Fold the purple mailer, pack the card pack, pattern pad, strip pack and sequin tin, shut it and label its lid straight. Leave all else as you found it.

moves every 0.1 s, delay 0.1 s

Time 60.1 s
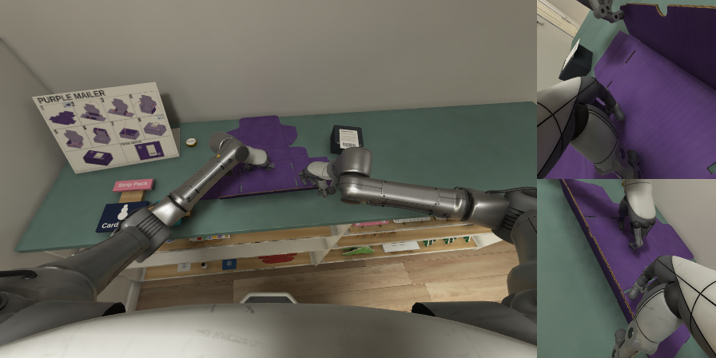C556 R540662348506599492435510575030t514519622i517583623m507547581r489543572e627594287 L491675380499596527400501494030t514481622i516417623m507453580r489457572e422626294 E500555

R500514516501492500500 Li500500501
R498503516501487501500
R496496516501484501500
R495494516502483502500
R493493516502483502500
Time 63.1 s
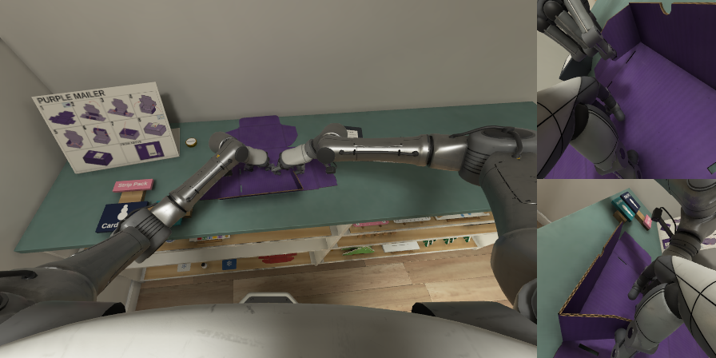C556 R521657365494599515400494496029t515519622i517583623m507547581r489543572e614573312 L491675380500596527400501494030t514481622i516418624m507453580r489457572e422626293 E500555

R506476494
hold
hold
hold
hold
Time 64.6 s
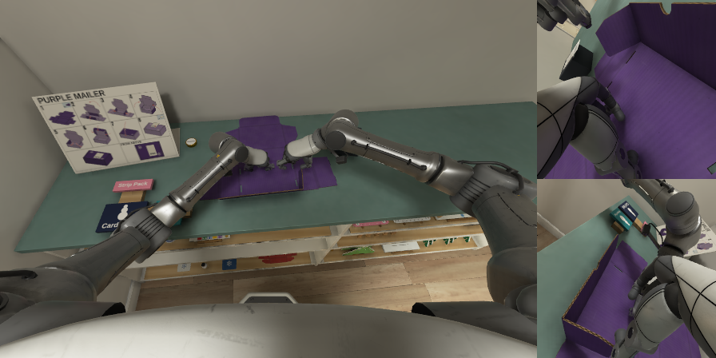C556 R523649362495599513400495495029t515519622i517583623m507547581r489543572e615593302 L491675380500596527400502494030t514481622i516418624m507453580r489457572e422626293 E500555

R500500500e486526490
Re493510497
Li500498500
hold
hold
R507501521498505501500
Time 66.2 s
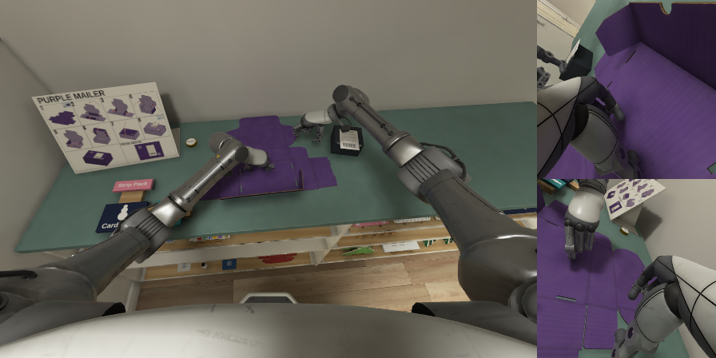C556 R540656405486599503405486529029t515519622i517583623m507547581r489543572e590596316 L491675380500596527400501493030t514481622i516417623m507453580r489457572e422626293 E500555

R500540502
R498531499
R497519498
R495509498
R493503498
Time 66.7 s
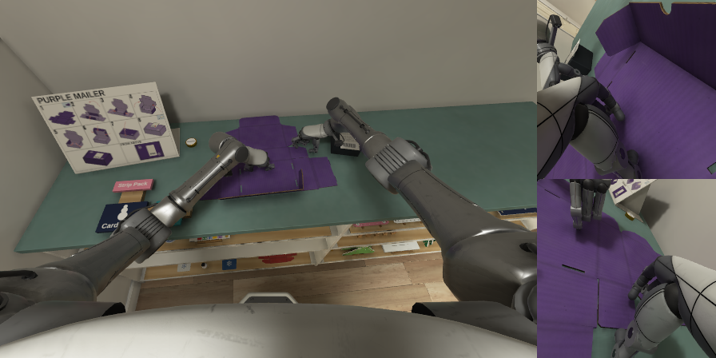C556 R540675407486599504406485530029t515519622i517583623m507547581r489543572e572594321 L491675380500596527400501494030t514481622i516417623m507453580r489457572e422626293 E500555

R492501497
R491501496t500500501
hold
hold
Rt501504501
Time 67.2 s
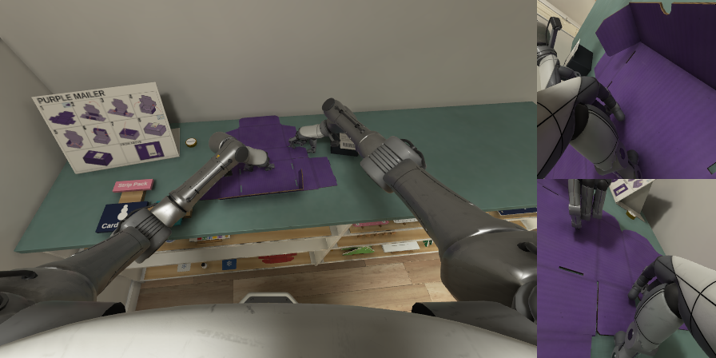C556 R537675408487599504405486530033t514516622i517583623m507547581r489543572e571594322 L491675380500596527400501494030t514481622i516417623m507453580r489457572e422626293 E500555

hold
R497501496500501502500t501505501
R497497496501501507500
R497492495503500512500t501506501
R497487495504500514500 Lt500500503
R496482496504500514500t502509499
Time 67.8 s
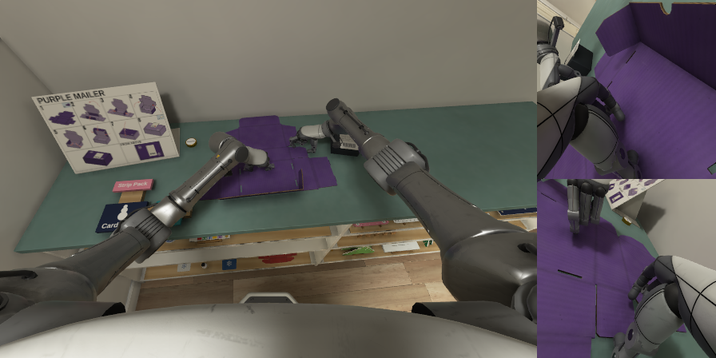C556 R537673407479598507407478529034t514514623i517583623m507547581r489543572e574596320 L491675380500596527400501493030t514481622i516417623m507453580r489457572e422626293 E500555

R494480496503501512500
R491478496503501511500t502512498
R485477496503500510500t503513498
R479479495503499508500t503514498e508507493
R471483493504497505500t503514498e504507494
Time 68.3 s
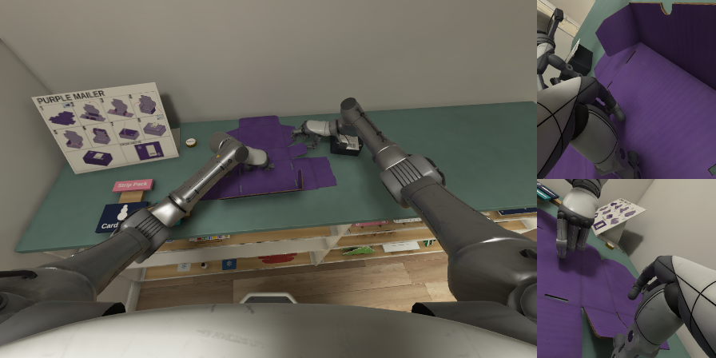C556 R534662407460591514413458527035t514514623i517583623m507547581r489543572e583602314 L490675380499596527400501493031t514482622i516418623m507453580r489457572e421626293 E500555

R466491491505496502500t502513499e497509495
R463502491506493497500t501508501 L499512498t500498502
R464511492506492491500t500499503 Lt500498502
R468515493506493486500t498491505 Lt500498502
R471509494506494485500t499493503
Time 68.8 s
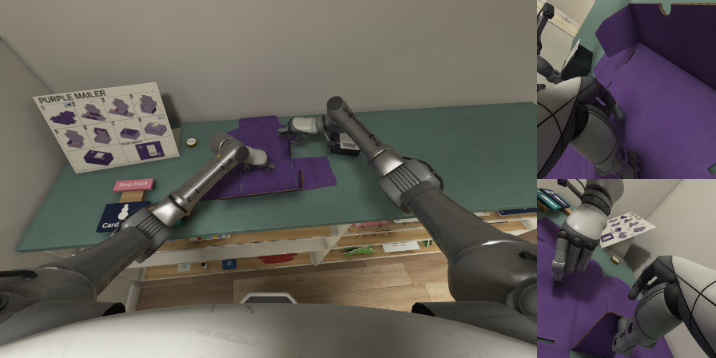C555 R519659404463591518409460514019t516530620i517583623m507547581r489543572e582604313 L491675380499596527400501493031t514482622i516416624m507453580r489457572e422626294 E500555

R474510494505495484500t499493502 Lt500498503
R475515494504496483500t499494501
R476520495503496487500t499495500
R480523496502497491500t500496500
R486523497
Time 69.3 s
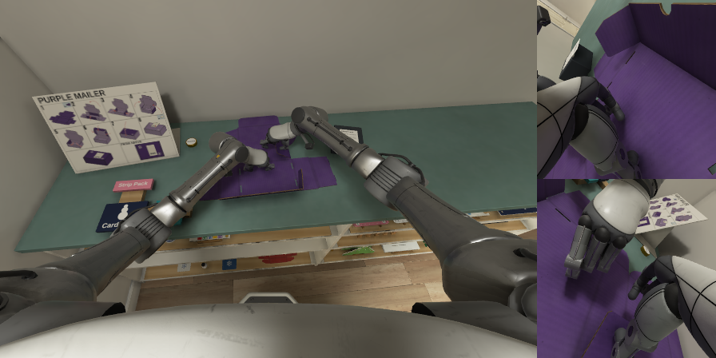C556 R506667402488596523401487502029t514519623i517583623m507547581r489543572e573604316 L491675380499596527400501493031t514482622i516416624m507453580r489457572e422626293 E500555

R492519498 Lt500497502i500501500
R497511499500500500500
R500507499t501503501
R505496500
R512483501499502502500t501504502
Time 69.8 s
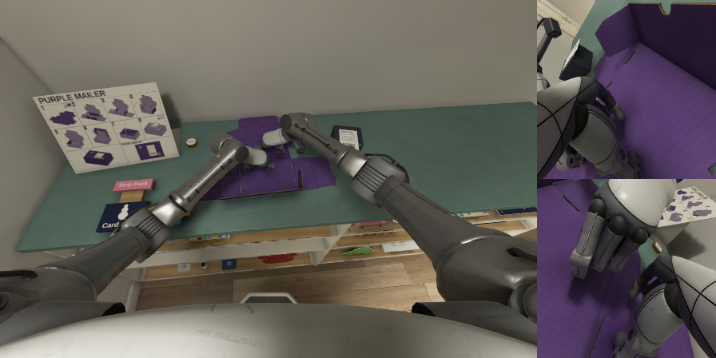C555 R502673402493597525400493501033t514515621i517583623m507547581r489543572e567604317 L491675381499596527400501493031t514482622i516417623m507453580r489457572e422626294 E500555

R520474504498505502500
R525475505496507502500t500502501 Lt500497503i500502501
R524477505494507502500t500501500e519488504
R519476504494506501500t500500499
R510470502t500499499
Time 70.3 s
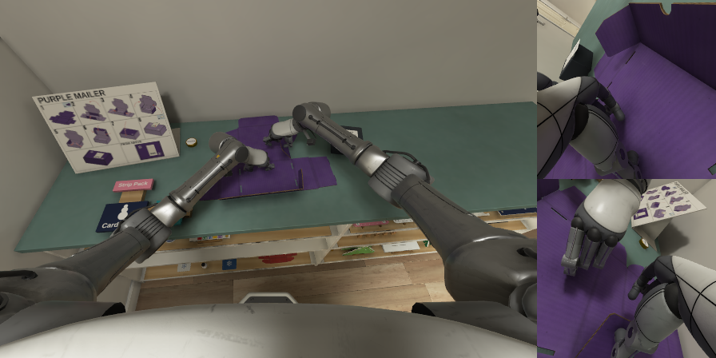C556 R512661403493598520401490511029t515520623i517583623m507547581r489543572e578601316 L491675380500596527400502493031t514482622i516417624m507453580r489457572e422626293 E500555

R503468501499501500500 Lt500496503
R500479500
Lt500495503
R500500500
Lt500495502
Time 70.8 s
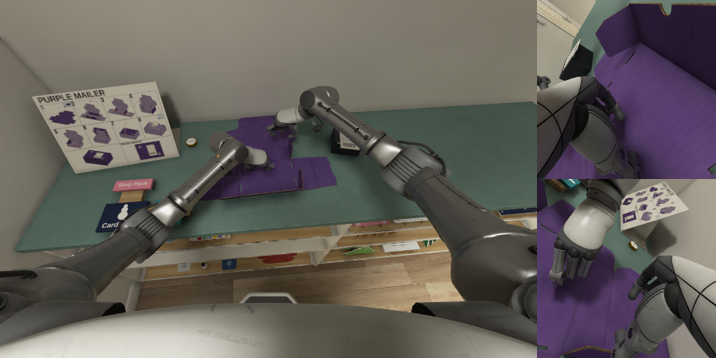C556 R515649404493598517401491514030t514519622i517583623m507547581r489543572e584597318 L491674380500596527400501493031t514482623i516417624m507453580r489457572e422626293 E500555

Li500502499
hold
hold
R501500501
hold
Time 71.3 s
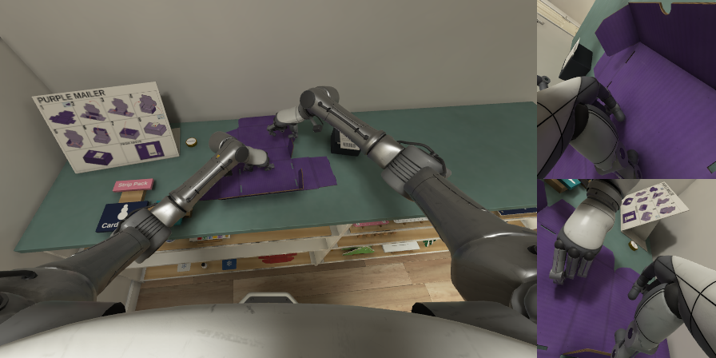C556 R515650404493598517401491514030t514519622i517583623m507547581r489543572e584597317 L491675380499596527400501493029t515481622i516418623m507453580r489457572e422626293 E500555

R500500500
Li500500501
hold
R511501496499500501500 Li500499500
R529501489498500501500 Li500499500
R542501484496499502500
R545501482496499502500
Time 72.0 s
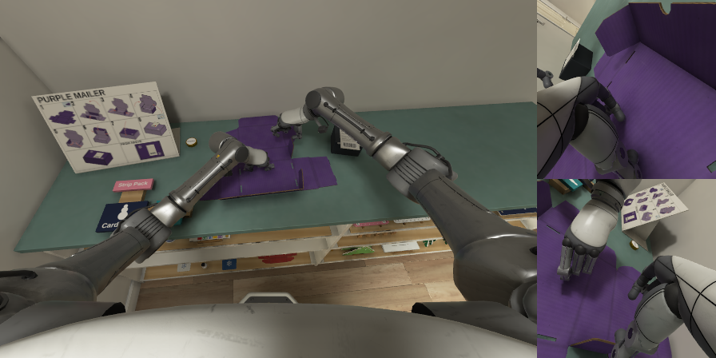C556 R521650401493598516401490514030t514519622i517583623m507547581r489543572e589598315 L491675380499596526400501493029t515481622i517418623m507453580r489457572e423626293 E500555

R545502482496499502500 Li499499501
R544502483495499502500 Lt500497502
R544502483495499502500
R544501483495499502500 Li499498501
R543505484495499502500
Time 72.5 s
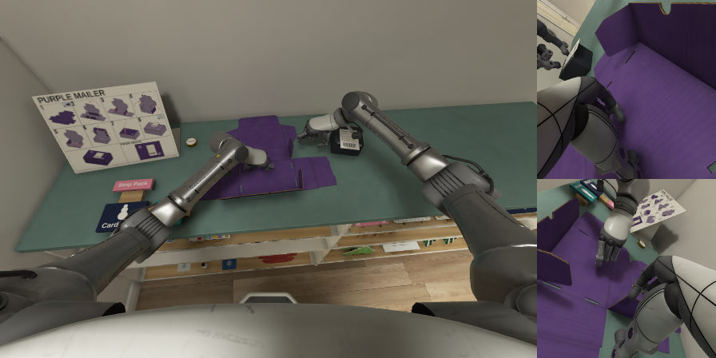C556 R545650391488599508402487513030t514519622i517583623m507547581r489543572e606598305 L491675380499596527400501493029t514481622i516419623m507453580r489457572e422626293 E500555

R540513485495499501500
R530523489496500501500 Li499497501
R516532494e496506497
R506536498e489508502
R501537499 Li499496501
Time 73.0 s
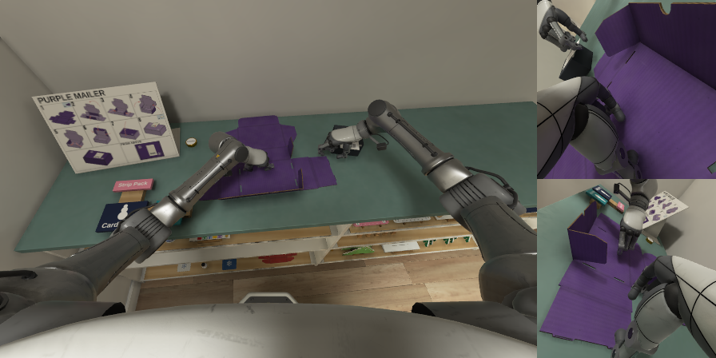C555 R563660384485599502402485513030t514519622i517583623m507547581r489543572e612600299 L490675380499596527400501493030t514481622i516419623m507453580r489457572e422626293 E500555

R499532499
R497522500
R496512500 Li499496501
R494505499
R493502499 Li499496501
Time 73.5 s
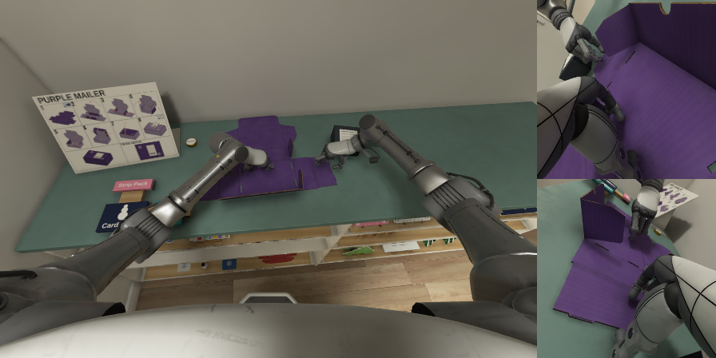C556 R562675384485599501402485513030t515519622i517583623m507547581r489543572e606605301 L491675380500596527400501493030t515481622i516418623m507453580r489457572e422626293 E500555

R492502499
R494502499
R496502499t500501501
Rt500503501
hold
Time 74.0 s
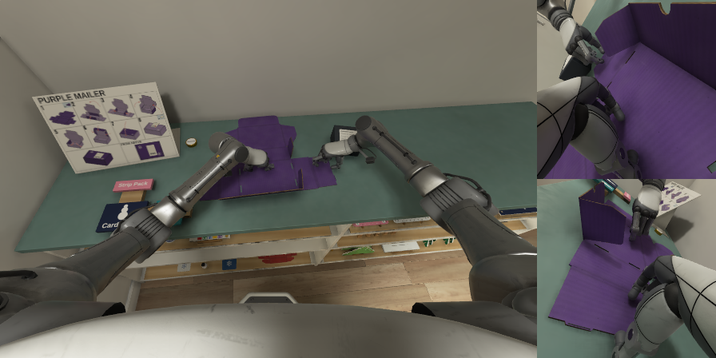C555 R560675384486599502402486513032t514516621i517583623m507547581r489543572e605605301 L491675380499596527400501493030t515481622i516417623m507453580r489457572e422626294 E500555

R498502499
R497502499500500501500t501504501
R494502499500500502500t501505501
R494500498500500504500
R495497498501500506500t501507501
R496494499501500508500t502509501 Li499496502
R496491499501500508500t502510500
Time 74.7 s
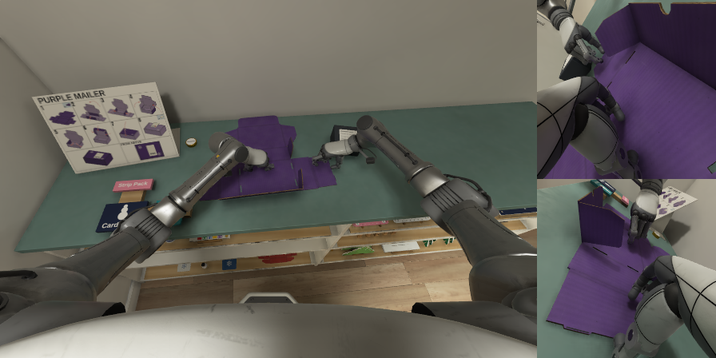C556 R559674383482598503402482513035t514514623i517583623m507547581r489543572e605606300 L490675380499596527400501493030t514481622i516417623m507453580r489457572e422626293 E500555

R496488499501500507500t502512499
R494488499500500505500t503513498
R493489499500500504500t503514498 Lt500496502
R492490499500500503500t503516497
R491490498500500503500t503517497 Lt501495502
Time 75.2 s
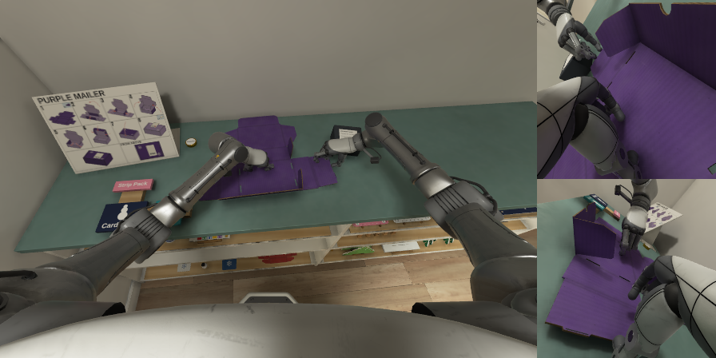C556 R558669383473596504405472513036t513512624i517583623m507547581r489543572e607606298 L490675380500596527400502493030t514482622i516418623m507453580r489457572e421626293 E500555

R491490497500500505500t503518496
R490492496500500506500t504519496
R489493495500500506500t504519496
R487493494500500507500
R487493494500500508500
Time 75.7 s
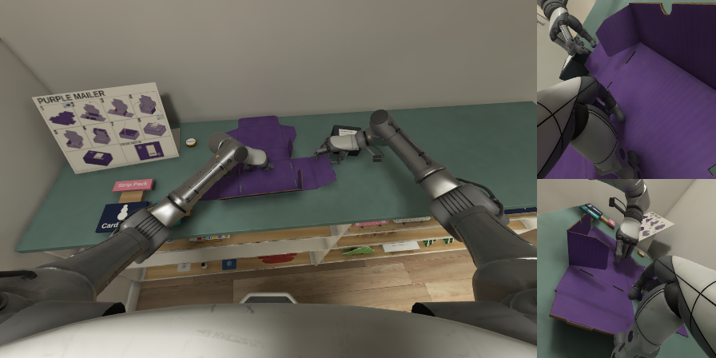C555 R556663382467594505407466512031t514518621i517583623m507547581r489543572e608606297 L490675380500596527400502493031t514482622i516418624m507453580r489457572e421626293 E500555

R492499496t502511500 Li500495501
R500508501499500501500t501507501 Lt501494502
R508511506499501497500t500501501
R513510506499501496500t500498502 Li499496501
R514510503500500497500t499495502 Li499497501
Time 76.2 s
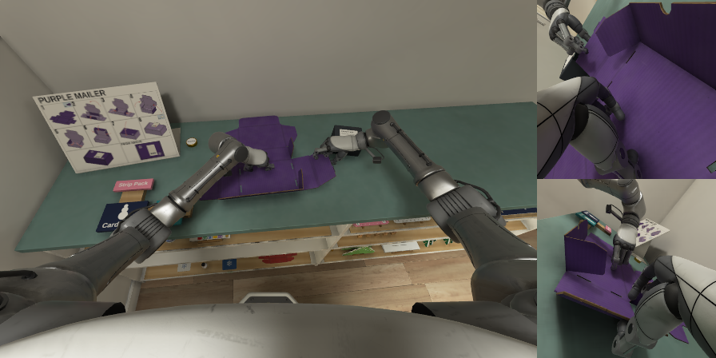C555 R557664383463593505408463512019t516530620i517583623m507547581r489543572e608607297 L491675380500596527400502493030t515480622i517416623m507453580r489457572e422626293 E500555

R513510502t499495501
R510512501500500499500t499494501 Li500498501
R504515501t499494500
R499514500500500500500 Li500498501
R496508499500500501500 Lt501496501i500499501
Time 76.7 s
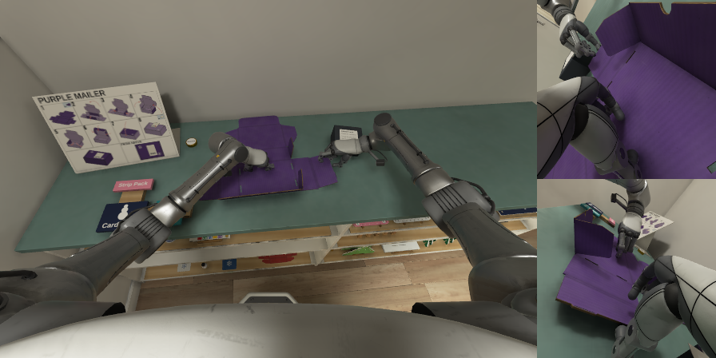C555 R562670384466594505407465512027t515522622i517583623m507547581r489543572e605606300 L490675380500596527400501493030t515481622i516416623m507453580r489457572e422626293 E500555

R493503499500500502500
R486500498500500502500t500499500e498501500
R484494496500500502500 Li500499501
R487486494501500503500 Lt501495502
R489479493501500503500
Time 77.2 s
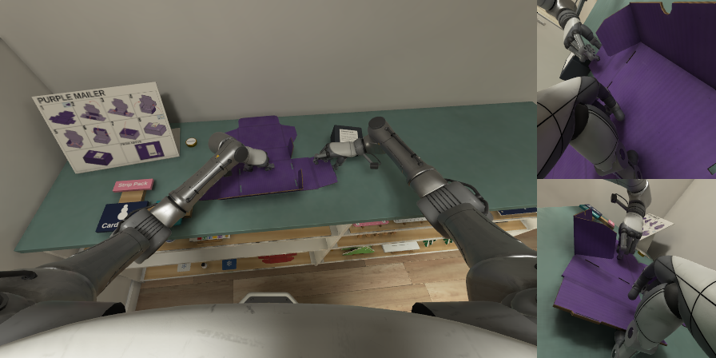C556 R557672383463593505408462512030t515519622i517583623m507547581r489543572e604608299 L491675380500596527400502493031t514482622i516417623m507453580r489457572e422626293 E500555

R487476492500500503500 Li500499501
R484477490500500503500
R482477490
R478477492 Lt501494502i500500501
R475478495500500500500t500502500
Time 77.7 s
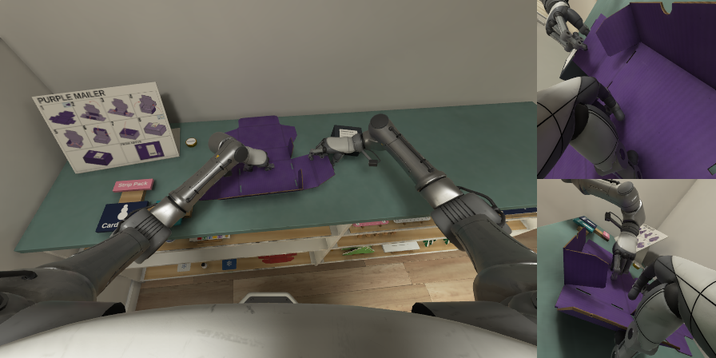C556 R549659378459591506410458512031t514517622i517583623m507547581r489543572e610609292 L491675380500596527400502493031t514482622i516417623m507453580r489457572e422626293 E500555

R472480496499500498500
R469483496499500497500t501503500
R467486496500500497500e495495509 Li500500502
R466489496500500496500t501505501e493495511
R481493498499500495500 Lt501493502
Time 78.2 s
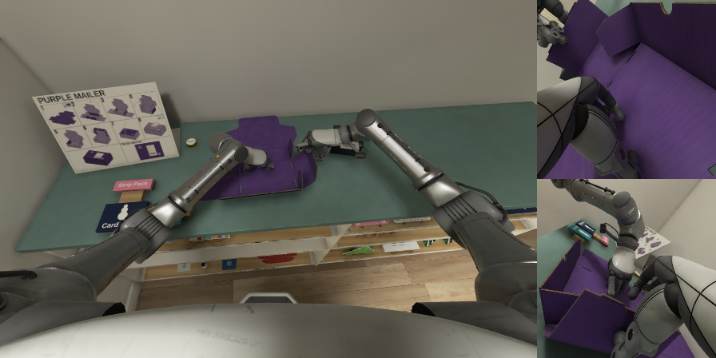C555 R534649376463593505408462512033t514516622i517583623m507547581r489543572e611607294 L491675380500596527400502493031t514482622i516417623m507453580r489457572e422626293 E500555

R507498501499500495500t501507501m500500499
R526500504499500495500 Li500500501
R532496505499500494500
R531491505499500493500
R529487504499500492500t500501499
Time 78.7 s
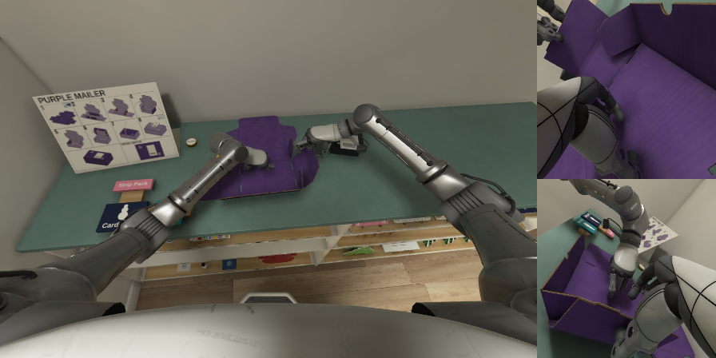C555 R539646376473596504404473512028t515521623i517583623m507547580r489543572e613602296 L491675380500596527400502493031t514482622i516417624m507453580r489457572e422626293 E500555

R522489503499500493500 Li500500501
R510494502499500496500t500498499 Li500501500
Li500501500
Rt500497500 Lt501493502
hold
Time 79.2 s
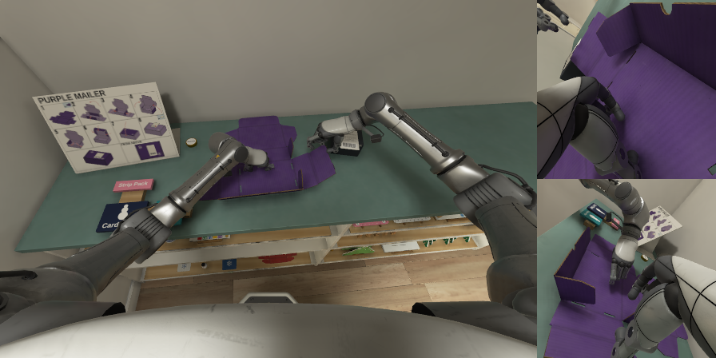C555 R548642378482598502402482513028t515520622i517583623m507547580r489543572e617596297 L491675380500596527400502493031t514482622i516417624m507453580r489457572e422626293 E500555

Rt499496503i500503503 L496501495i500501500
Rt498493506i499507507 L488482490500499499500
R488498500502498499500t497489509i500506508 L482463488
R467494500506495496500t497490509i500509508 L480451487500499499500t500503499e480496497
R452492501508493494500t498491505i500510505 L480455484499497499500t499506498
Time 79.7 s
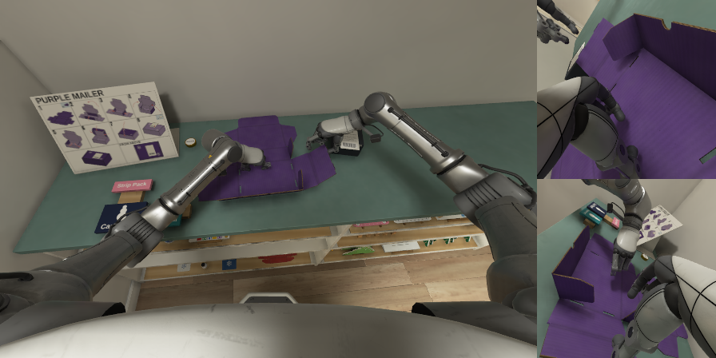C556 R546642377483598503402483512041t513512628i516589630m507547580r489543572e616596296 L486667376500596527400502492024t515475624i516418624m507453580r489457572e415626289 E500555

R448493502508492494500t498490502i500510503 L480464481499495500500
R449497503508491494500t498490500i500511500 L483475480497492500500
R451501502509490494500t498489500i500510500 L488487481495487499500
R456509501508492495500t499492499i501509499 L492496482495484499500
R465519500505495496500t499495499 L493501480494483500500
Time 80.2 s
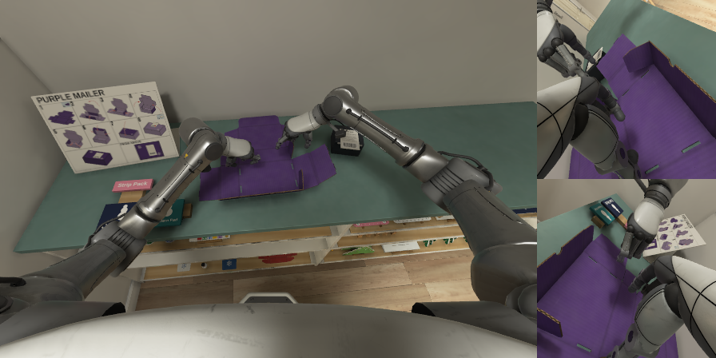C556 R520640380493599516400494494066t509495634i516607635m507547580r489543572e602597308 L477650367498597523402503478029t515481622i516418624m507453580r489457572e408627284 E500555

R475528500503497498500 L493504479494483500500
R485534499 L493505479495483499500
R491536498 L493505479495483500500
R494536498 L493505478494483500500e511512478
R495535498 L493505478495483500500e512512478
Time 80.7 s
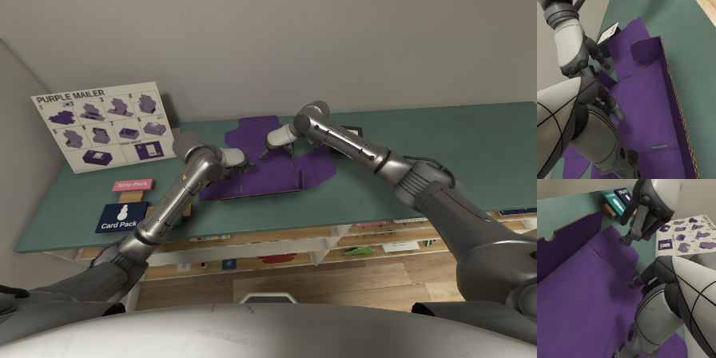C556 R508656381496598520401498488074t509490633i517612634m507547580r489543572e590603310 L473652356493599511415500448030t515481622i516418624m507453580r489457572e410634271 E500555

R496533498 L492505479495484500500e511511479
R497526498 L492506479494484500500e511509480
R499517499 L492506478494483500500
R500512498 L493505478495483500500
R501511498 L493505479495483500500
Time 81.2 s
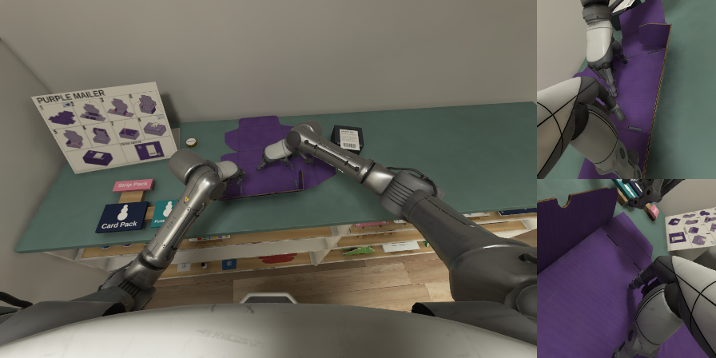C556 R505672381495598520401498488074t509490633i517612634m507547580r489543572e584609308 L468656344493600498436494424030t515481622i516418624m507453580r489457572e416641258 E500555

R501509499 L495504483496487500500
hold
L500501500499499500500
Rt500502501
hold
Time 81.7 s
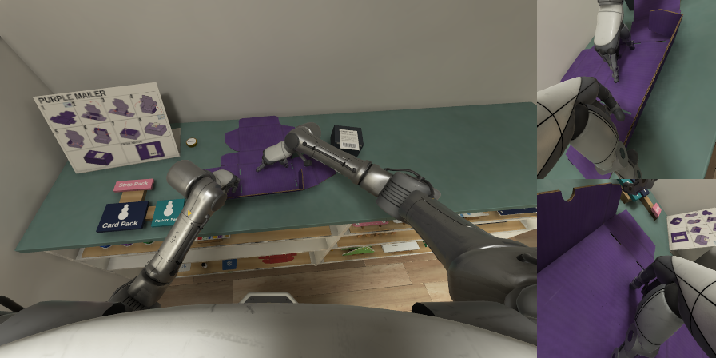C555 R505674382496598521401498488075t509489633i516612634m507547580r489543572e583609309 L466658338495600491451490413030t515481622i516418624m507453580r489457572e420643252 E500555

L500500500
Rt500502501
L500501501
hold
Rt500503501
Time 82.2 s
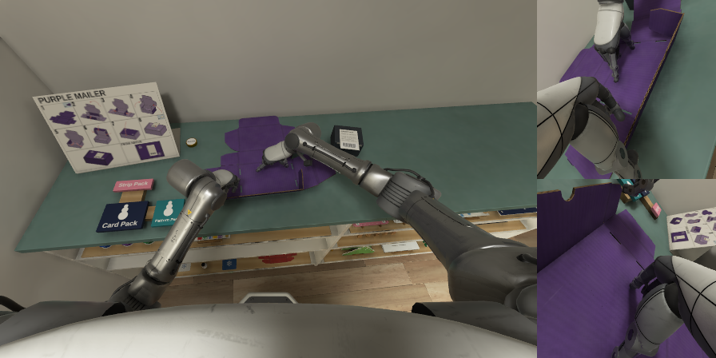C555 R505674382496598521401498488075t509489633i516613634m507547580r489543572e583609309 L466658338495599491451490413030t515481622i516418624m507453580r489457572e420643253 E500555

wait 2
Ri500499500 L499512505
Rt500503501 L499524511
R501508499 L499527514
Rt500504501 L499524515500501500500
L498512515501507500500
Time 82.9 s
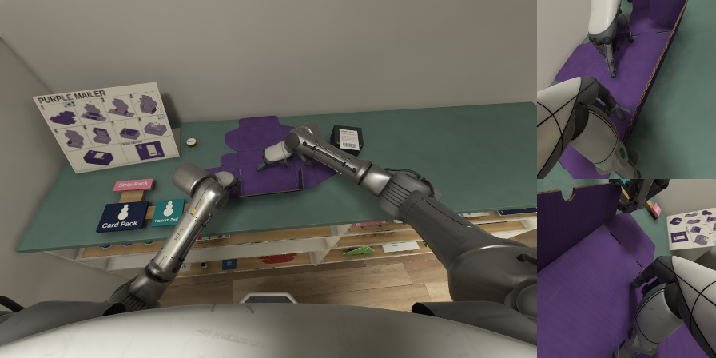C555 R505674382496598521401498488075t509489633i516613634m507547580r489543572e583609309 L465666342495599491451489414030t515481622i516418624m507453580r489457572e420643253 E500555

L498500514502514499500
Ri501498501 L500494515502517499500
Ri501497501 L501492516502517498500
Rt501505502 L503492517502517498500
L505493517502517498500
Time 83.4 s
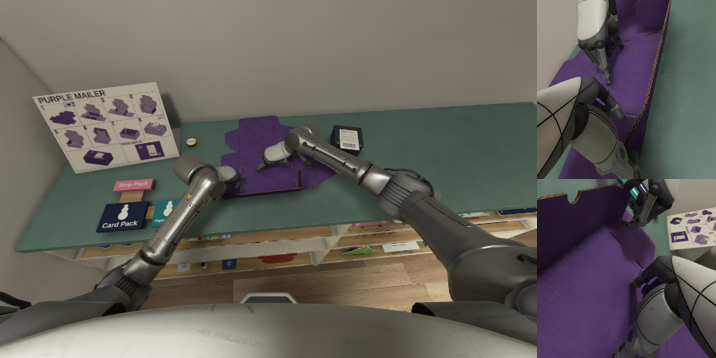C555 R505674382496598521401498488076t509489633i516613634m507547580r489543572e583609309 L465668351494600494431492428030t514481622i516418624m507453580r489457572e413639262 E500555

Rt501506502i501497501 L508494515503517498500
Ri501496501 L511495512504517498500
Ri501495502 L513496510505517498500
Ri501493502 L513497509505517498500
Rt501506502i501491503 L514498507505517498500
